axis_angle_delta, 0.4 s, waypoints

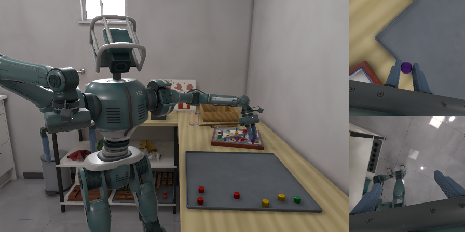R 382 -291 291, 0 0 -100, 0 -100 0, 110. L 267 685 108, 43 -3 -90, -7 -100 0, 24. Base. Camera 1091 -431 583, -79 55 -26, 57 82 1

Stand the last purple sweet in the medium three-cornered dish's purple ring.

right position: 0.0 0.0 0.0
left position: -8.1 6.6 -1.3; rotation: 0.11 0.24 0.96 1.9; gripper: 2.3
base: 0.0 0.0 0.0
